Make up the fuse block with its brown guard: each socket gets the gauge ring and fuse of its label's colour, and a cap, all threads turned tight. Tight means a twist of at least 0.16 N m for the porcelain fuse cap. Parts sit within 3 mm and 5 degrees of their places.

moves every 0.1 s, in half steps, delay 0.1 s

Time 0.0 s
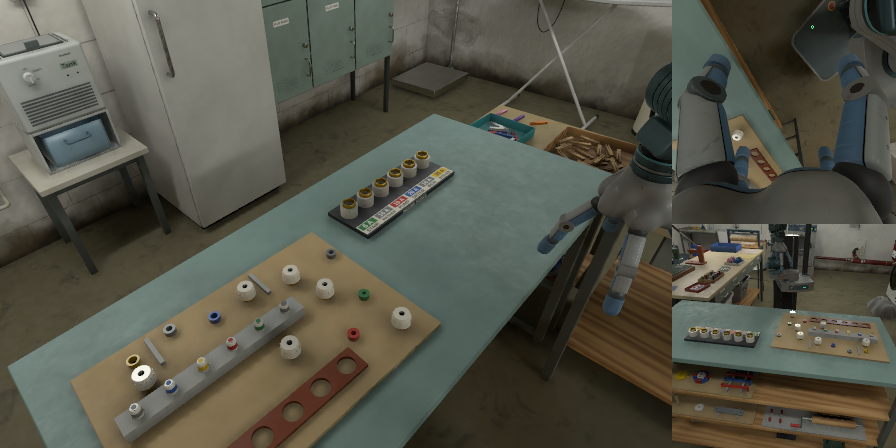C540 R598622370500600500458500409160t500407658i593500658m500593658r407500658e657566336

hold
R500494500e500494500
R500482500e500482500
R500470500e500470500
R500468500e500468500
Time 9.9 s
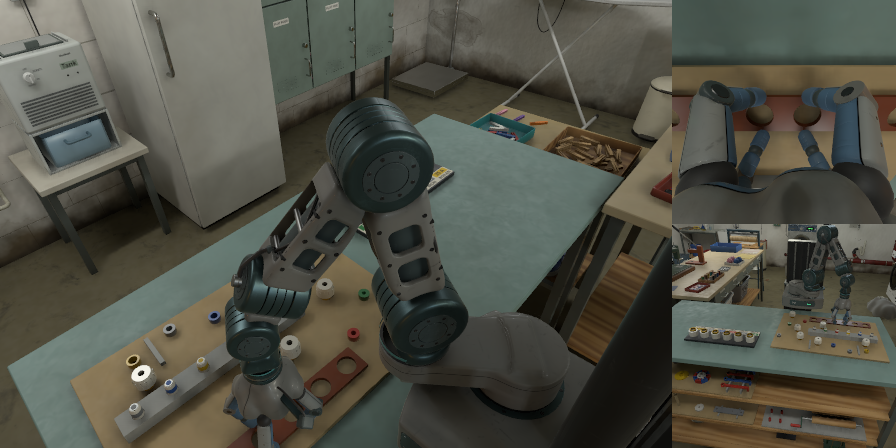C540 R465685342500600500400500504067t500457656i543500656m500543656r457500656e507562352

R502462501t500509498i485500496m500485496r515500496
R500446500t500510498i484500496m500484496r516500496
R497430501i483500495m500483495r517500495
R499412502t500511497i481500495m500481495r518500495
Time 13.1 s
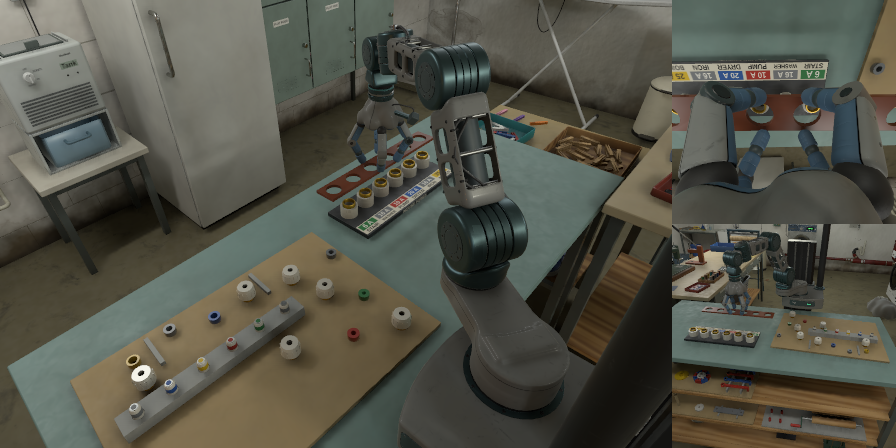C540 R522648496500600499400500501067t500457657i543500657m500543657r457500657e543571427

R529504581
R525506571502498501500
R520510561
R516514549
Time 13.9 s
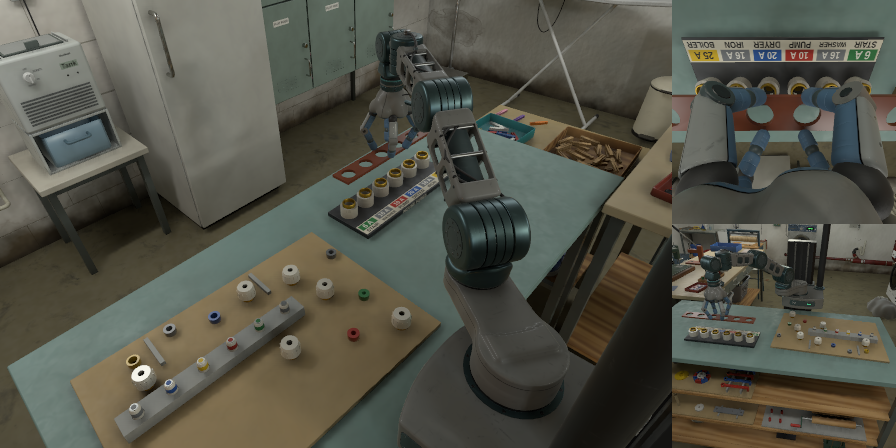C540 R530653518500600499400500500067t500457657i543500657m500543657r457500657e545593448

hold
hold
hold
R500500500
hold
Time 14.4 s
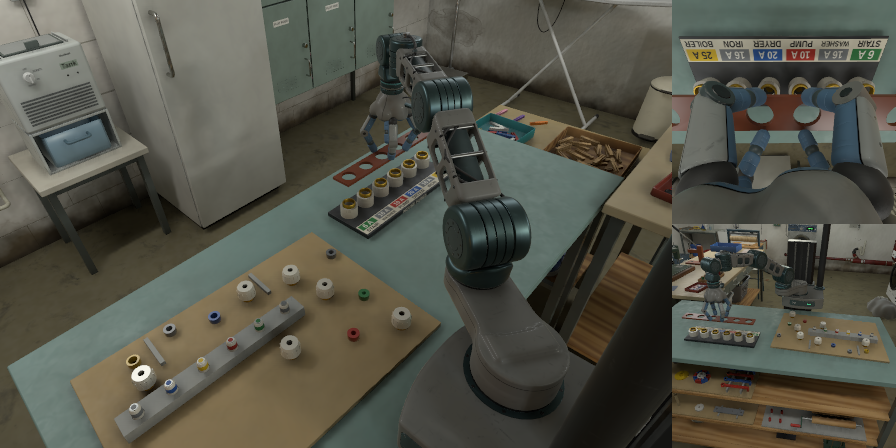C540 R530655518500600500400500500067t500457657i543500657m500543657r457500657e545593448

R498514499
R498534499
R498548499
R498550499
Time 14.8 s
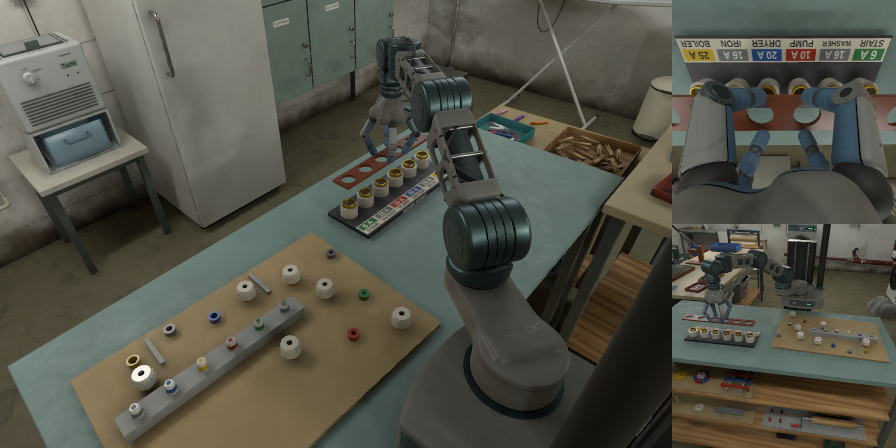C540 R529658518500600499400500500067t500457657i543500657m500543657r457500657e545593448

R498548499
R498548499
R498542499
R500530500
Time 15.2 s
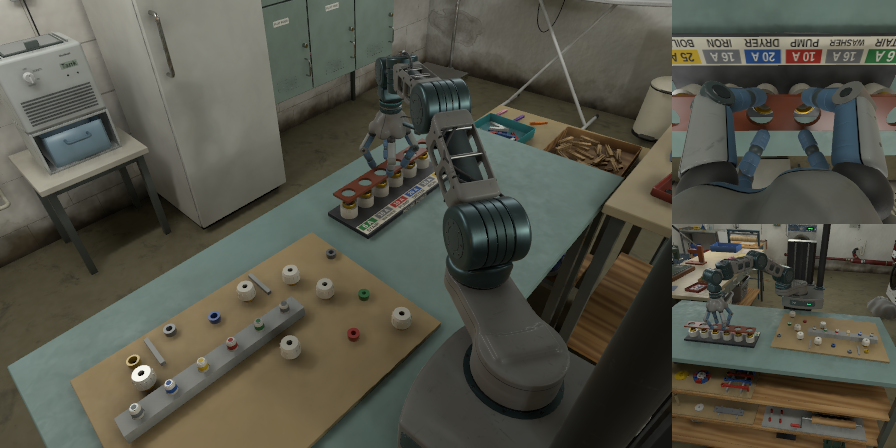C540 R529669518500600499400500500067t500457657i543500657m500543657r457500657e544594448

R500520500
R501516498
R501514498
R500510500
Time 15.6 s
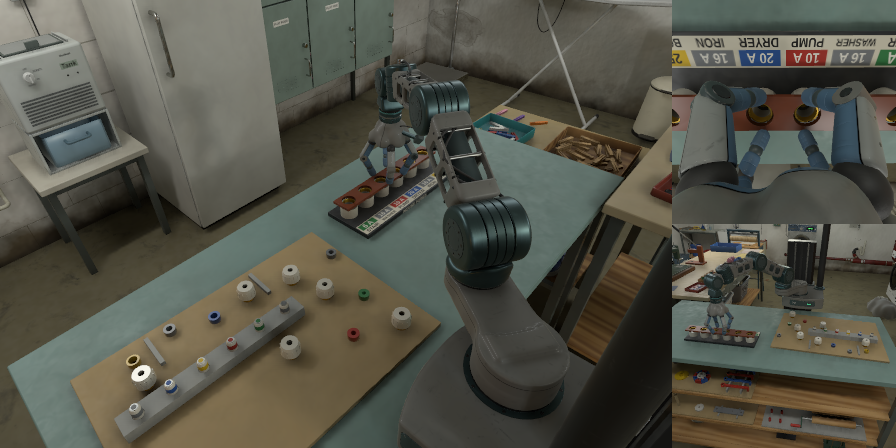C540 R529675518500600499400500500067t500457657i543500657m500543657r457500657e544595449

R500506500
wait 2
Rt500527490i459500481m500459481r541500481
Rt500515495i474500490m500474490r526500490
Rt500496500i499500499m500500499r500500499
Rt500485501i515500501m500515501r485500501
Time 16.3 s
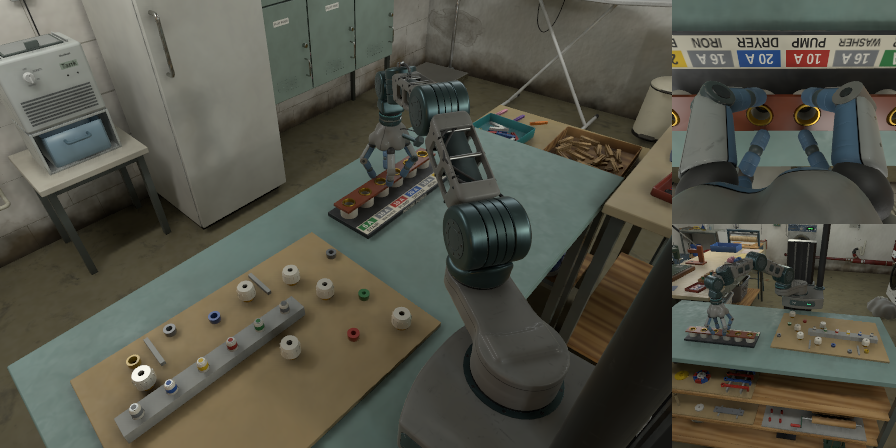C540 R529676518500600500400500500067t500457657i543500657m500543657r457500657e544596449

Rt500483501i517500501m500517501r482500501
Ri517500501m500516501
Rt500496500i507500500m500507500r493500500
Rm500502500r499500500
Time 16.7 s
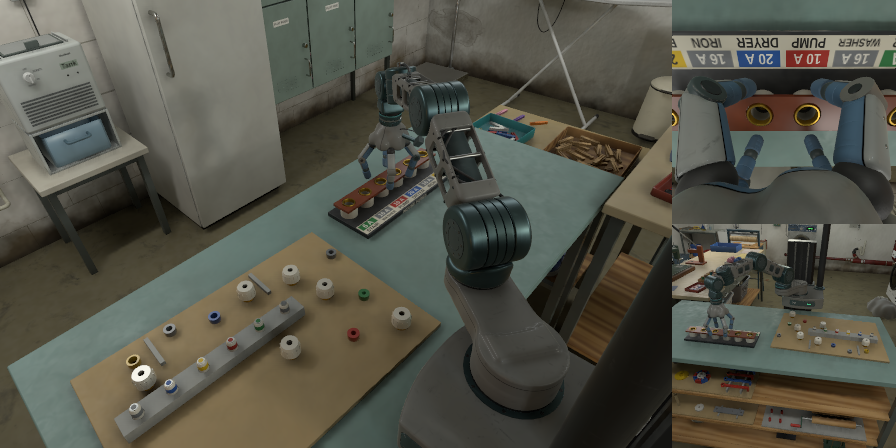C540 R529676518500600500400500500098t500441657i559500658m500558658r441500658e544596449

R500496500t500501500i499500500
R500484500m500499500
R500474500
R500470500
R500476500
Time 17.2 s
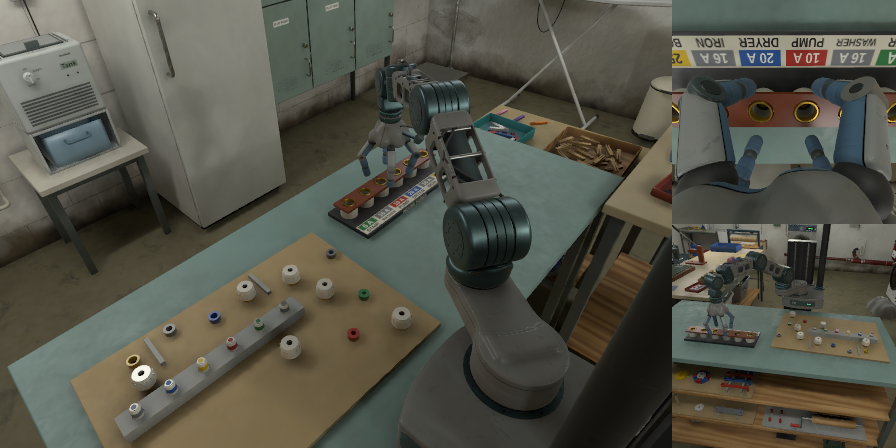C540 R529674518500600500400500500098t500441657i559500658m500559658r441500658e544595449

R500486500
hold
hold
R498486489t500502500i498500500m500498500r502500500
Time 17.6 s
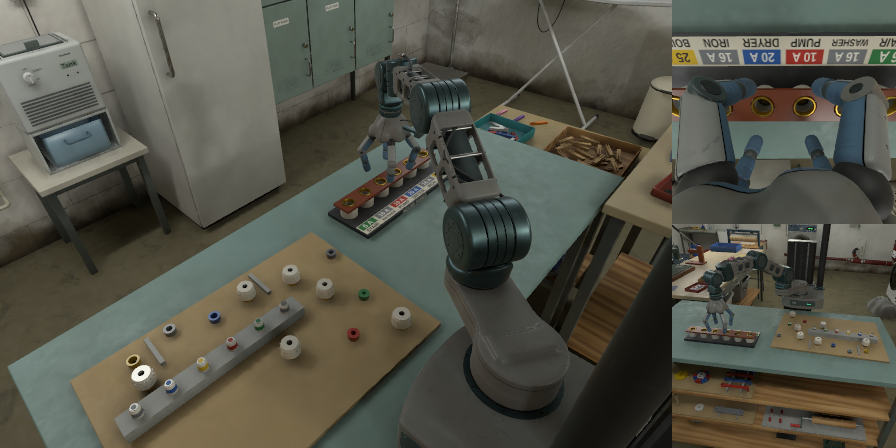C540 R529670518500600500400500500098t500441657i559500658m500558658r441500658e544594448

R495472474t500512500i488500500m500488500r512500500
R487468444t500512500
R481476414t500512500i488500500m500488500r512500500
R475486388t500512500i487500500m500487500r513500500
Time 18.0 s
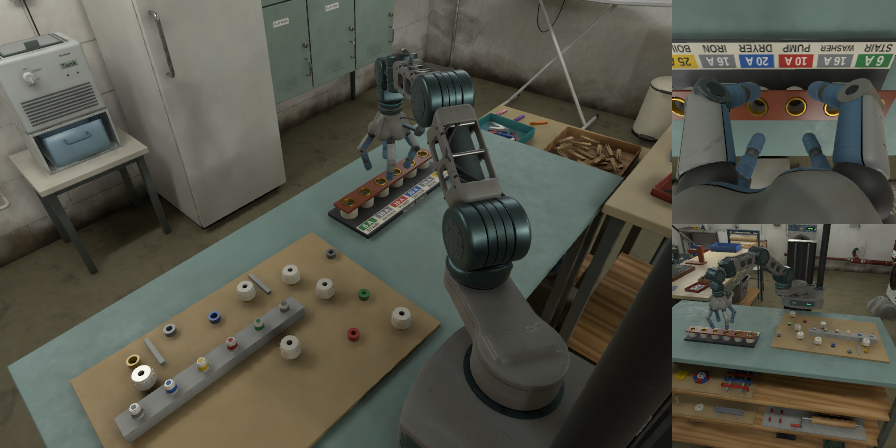C540 R528666512500600500400500500081t500451658i551500658m500550658r449500658e544587443

R474492375t500503500i495500499m500495499r505500499
R472498370t500506498i490500497m500490497r510500497
R472500368t500502499i497500499m500497499r503500499
R472500368t500505499i493500499m500493499r507500499
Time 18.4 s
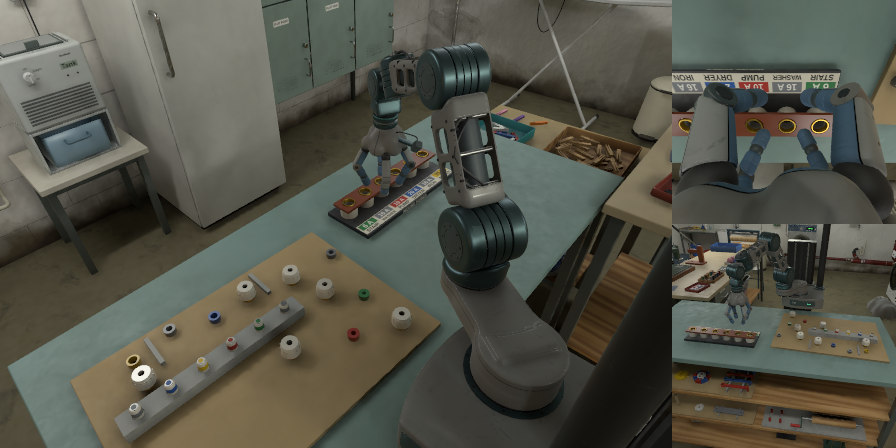C540 R522664488499600501400499500062t500459657i541500657m500540657r459500657e543570425

R472500368t500499501i501500501m500501501r499500501
R472500368t500502500i496500499m500496499r504500499
R472500368t500500501i499500500m500500501r500500501
R472500368t500504499i494500499m500494499r506500499
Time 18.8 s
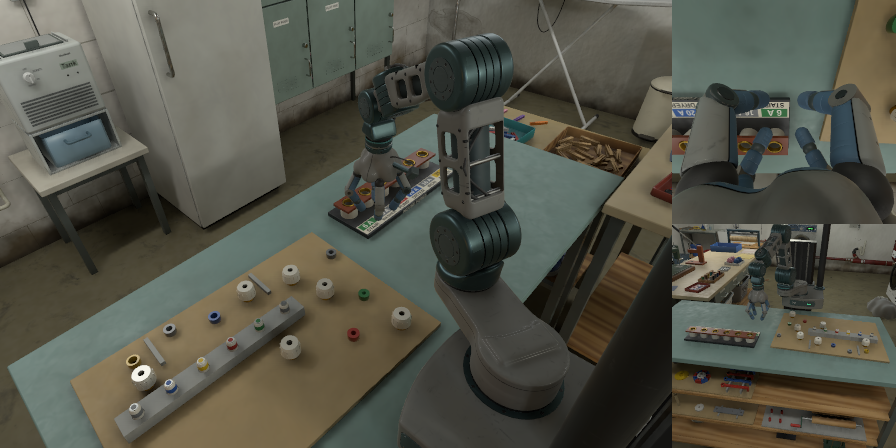C540 R516664461499600501400499500055t500462657i537500657m500536657r463500657e544562405

R472500370t500499500i502500501m500503501r498500501
R473502372
R474504381t500498501
R481508414e525504462
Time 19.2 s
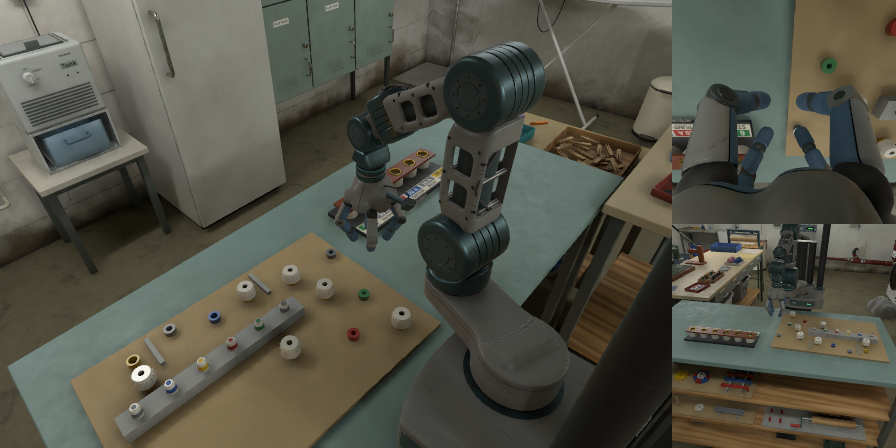C540 R510664434499600501400499500054t500463657i535500657m500536657r464500657e548560385

R487512448e532502512
R493516467e534498540
R495516468e528498540
R493518467e515498533
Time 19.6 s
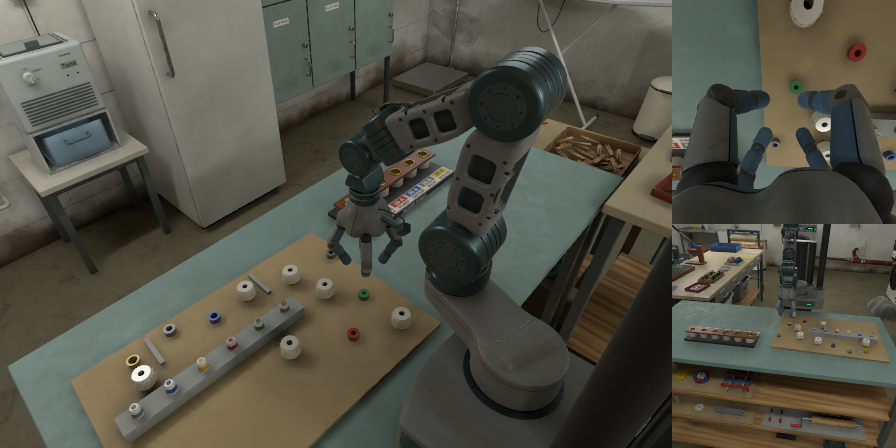C540 R507667420500600500400500500057t500462657i537500657m500538657r463500657e554560384

R493530474e498496535
R496542482e482498536
R500538489e479500526
R500526496e484502515
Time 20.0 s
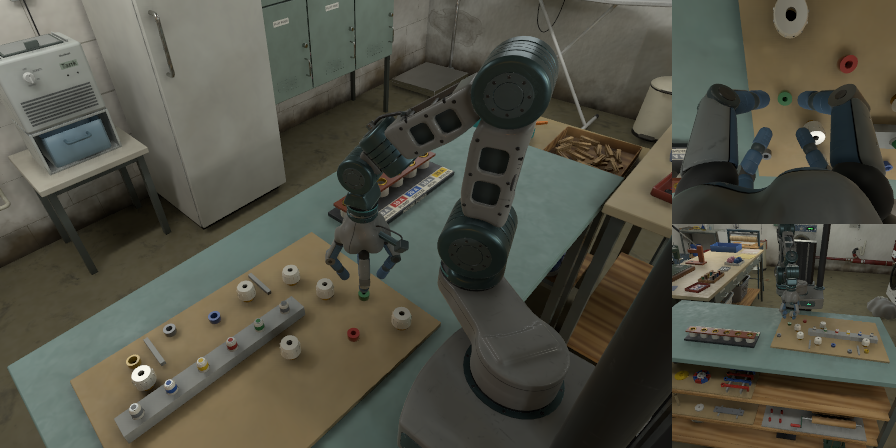C540 R506673415500600500400500500057t500462657i537500657m500538657r463500657e554559391

R500512500e493502508
hold
hold
R500500500
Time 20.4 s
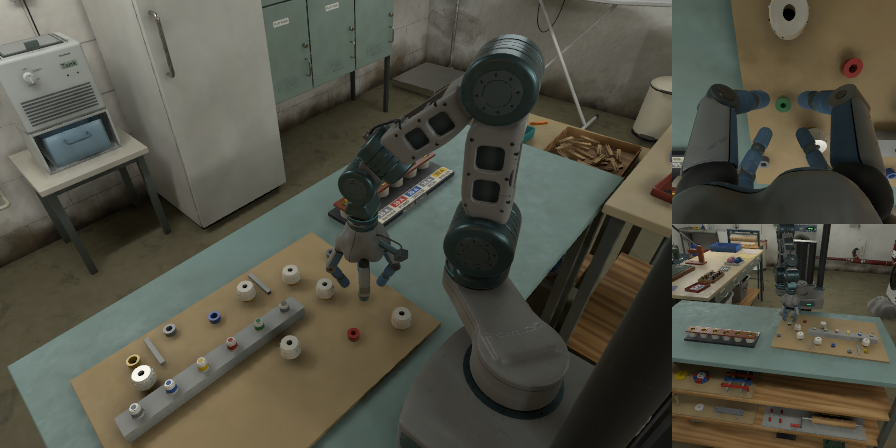C540 R506676414500600500400500500057t500462657i537500657m500538657r463500657e552560393

Rt500501500i499500500m500499500r501500500
R502512501t500512500i489500500m500489500r511500500
R503530499
R501540498t500511500i489500500m500489500r511500500
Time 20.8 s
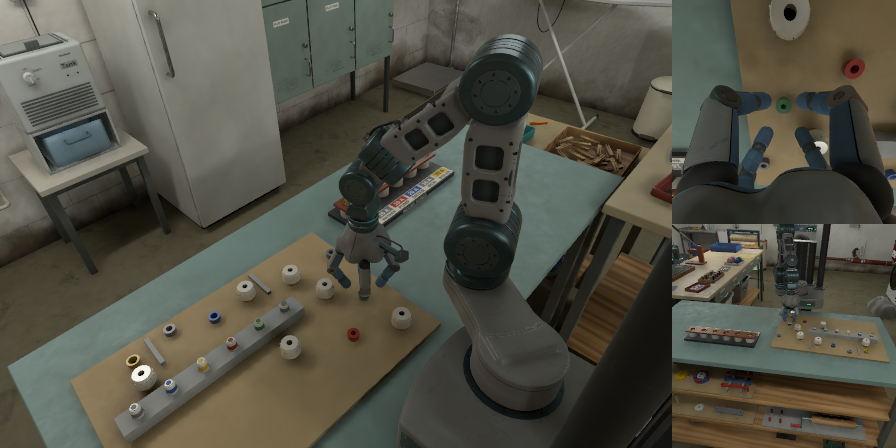C540 R506677414500600500400500500052t500465658i535500657m500536657r465500657e551560393

R500536500t500503499i496500499m500496499r504500499e474508524
R502526501t500506498i491500497m500491497r509500497e486508520
R502514501t500502500i499500500m500498500r502500500e494506511
R498506499t500504499i495500499m500495499r505500499e499504504
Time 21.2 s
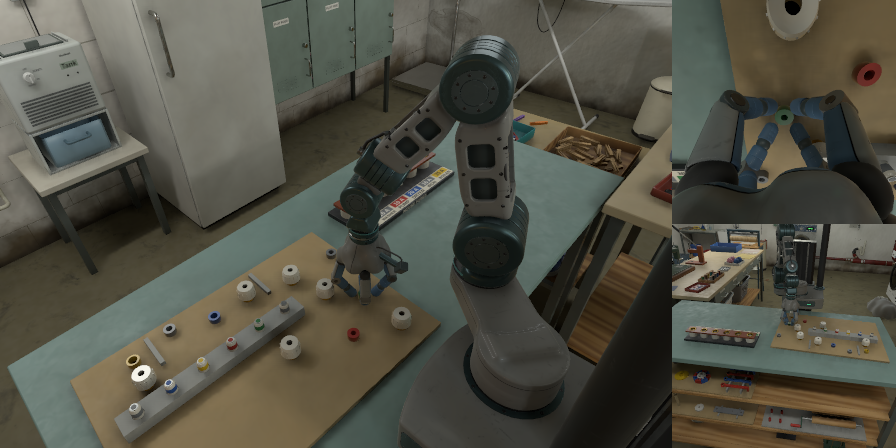C540 R507684414500600500400500500030t500476657i524500656m500525656r475500656e546561398

R498502499t500498501i503500502m500504502r497500502
Ri502500501m500501501r498500501
Rm500502501
hold
Rt500504500i496500500m500496500r504500500
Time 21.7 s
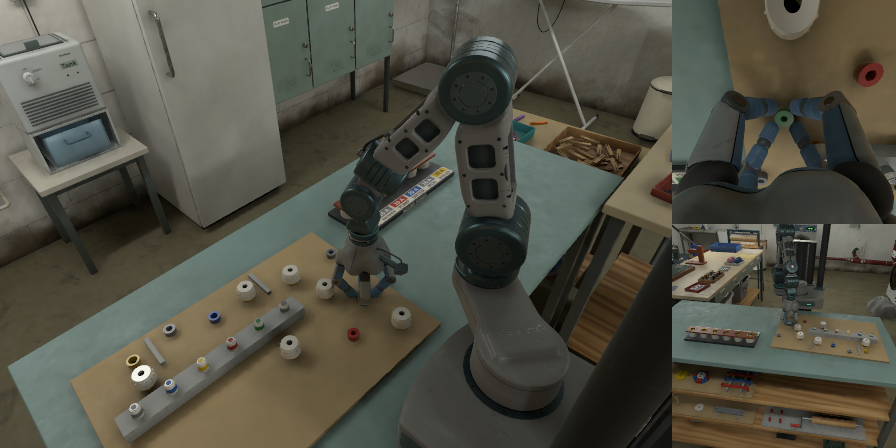C540 R506685414500600500400500500029t500476657i524500657m500524657r476500657e546562398

hold
Rt500505500m500496500r504500500
Rt500505500i496500500m500496500r504500500
Rt500501500i499500500m500499500r501500500
Rt500503498i494500497m500494497r506500497
Rt500506496i490500495m500490495r510500495
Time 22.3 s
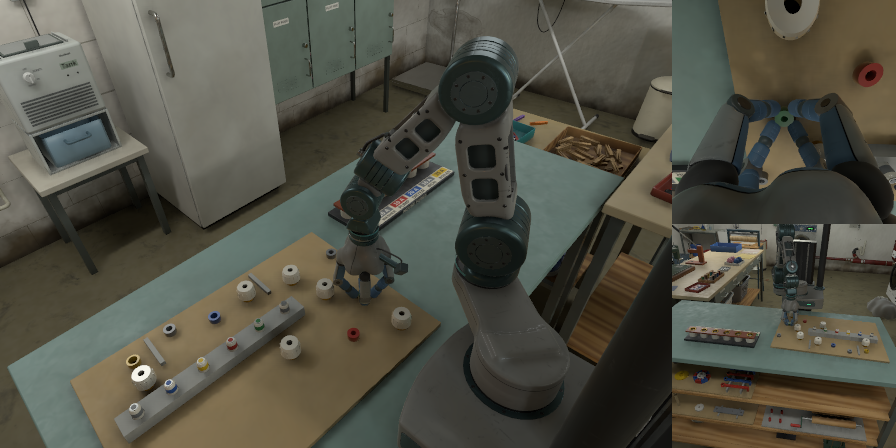C540 R506685414500600500400500500022t500480658i521500658m500521658r479500658e546562398

Rt500508496i488500494m500488494r512500494
R500496500
R500480500
R500458500e544494491
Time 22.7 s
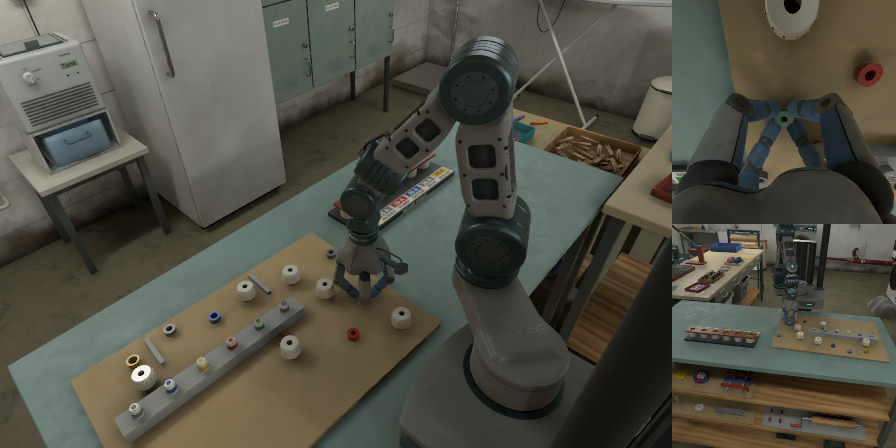C540 R506685414500600500400500500020t500481657i520500657m500520657r480500657e546562398

R500432500e567494487
R502412507e574494485
R498402529
R494408557
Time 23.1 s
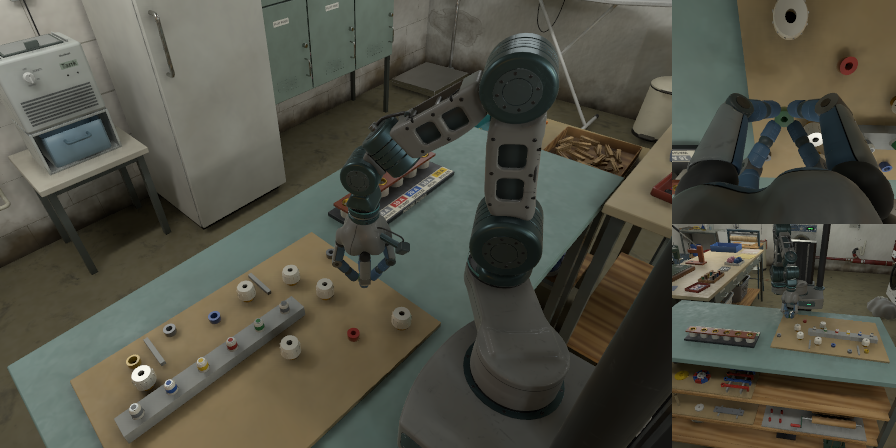C540 R506670415499600500400499500020t500481657i520500657m500520657r480500657e558560395

R491440593
R488474619
R487494632501500498500
R488500634
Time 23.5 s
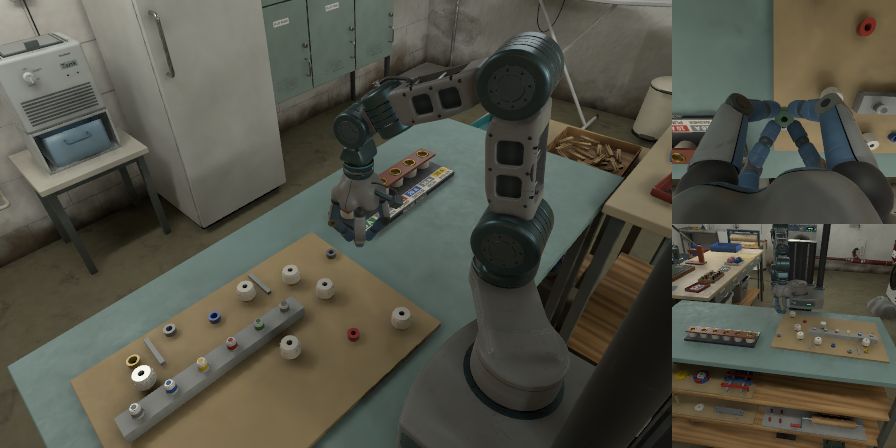C540 R504659435500600499400500500020t500481657i520500657m500520657r480500657e559561398

R488500634
R488502634
R488502630
R488504624
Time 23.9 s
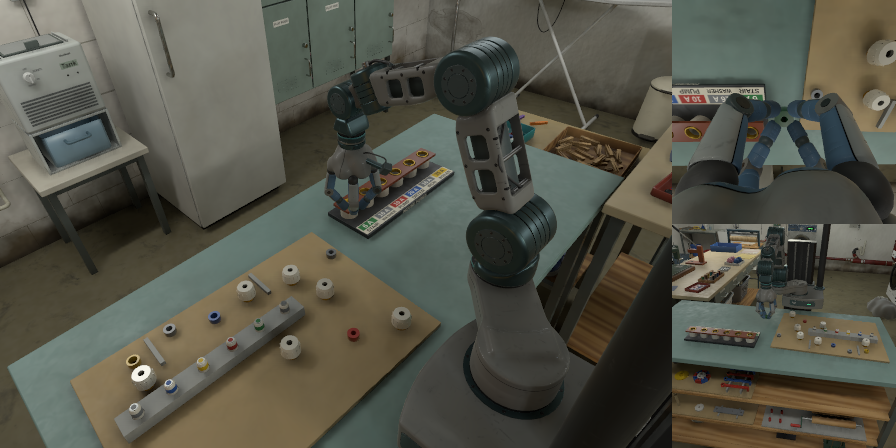C540 R502659463500600499400500500020t500481657i520500657m500520657r480500657e549566412

R489506611
R490510595
R493520570
R494526549
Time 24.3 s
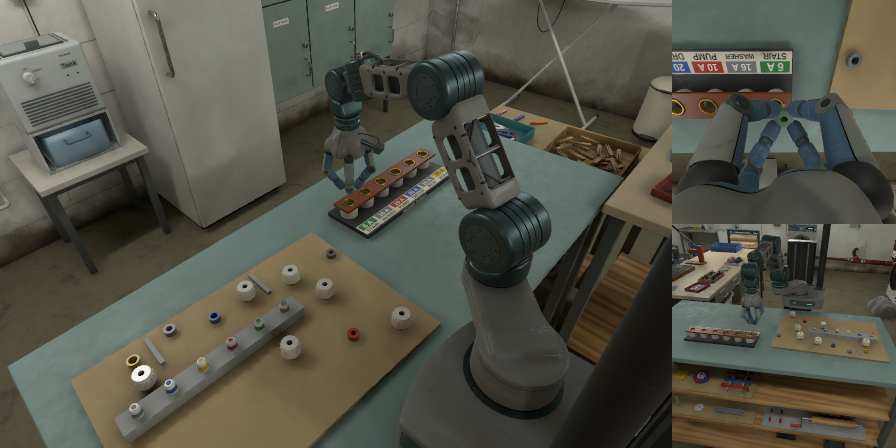C540 R501660484500600499400500500020t500481657i520500657m500520657r480500657e541575426

R497528525
R499524508
R500514500
hold
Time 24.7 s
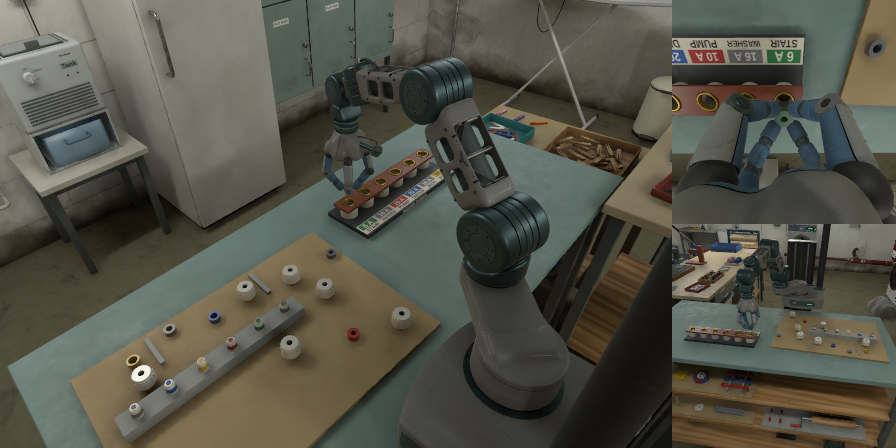C540 R500665489500600500400500500020t500481657i520500657m500520657r480500657e538579431

hold
R500502500
R501514498
R501526498
R501532498
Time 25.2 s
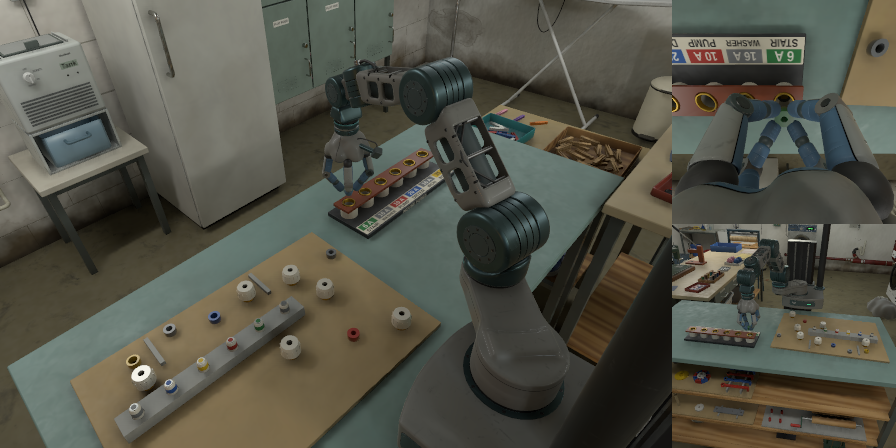C540 R500666489500600500400500500020t500481657i520500657m500520657r480500657e538579431

R501534498
R500528500
R500522500
R500514500
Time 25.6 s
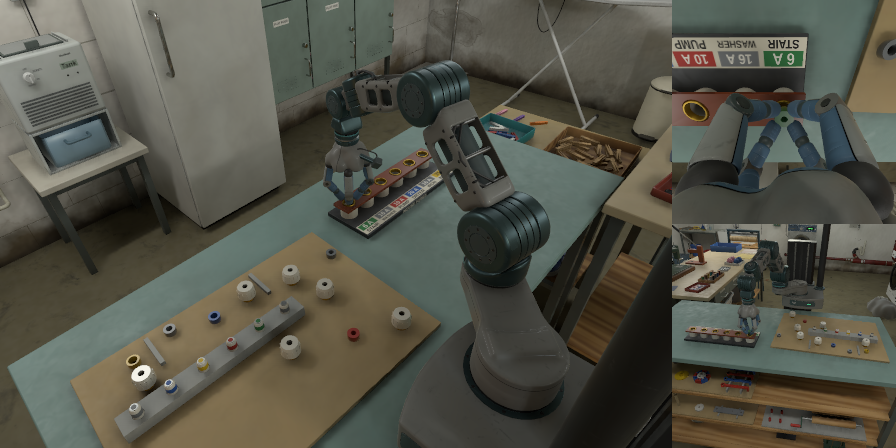C540 R500673488500600500400500500020t500481657i520500657m500520657r480500657e537581433

R500508500
R500504500e506506502
hold
hold
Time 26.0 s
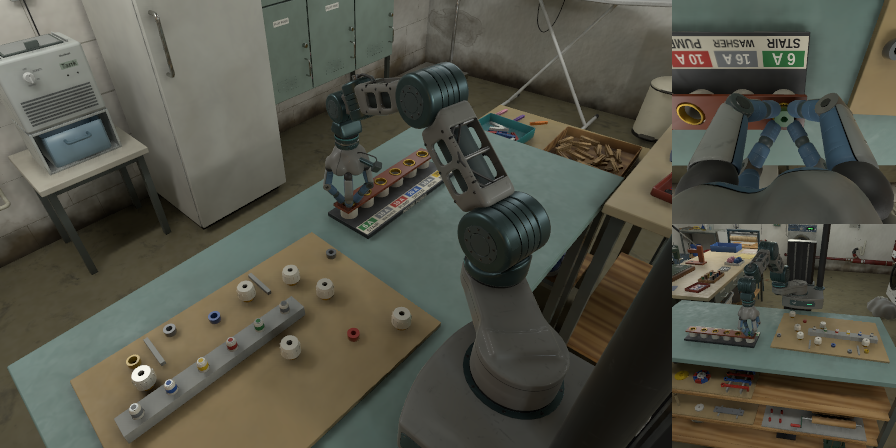C540 R500675488500600500400500500020t500481657i520500657m500520657r480500657e537582433

hold
Rt500505498i492500496m500492496r508500496
Rt500502499i497500499m500497499r503500499
R500498500t500499500i501500500m500501500r499500500
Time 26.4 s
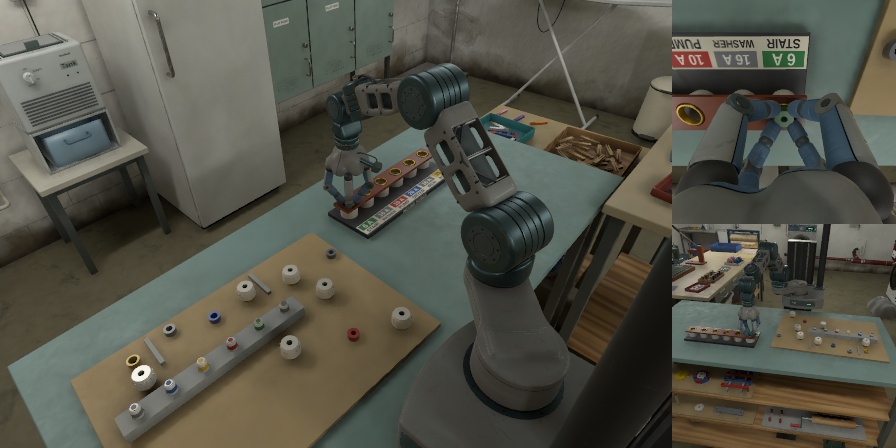C540 R500675488500600500400500500020t500481657i520500657m500520657r480500657e538582433

Rt500497500i503500500m500503500r497500500
Rt500495500i505500500m500505500r495500500
Rt500482500i518500500m500518500r482500500
Rt500484500i515500500m500515500r485500500
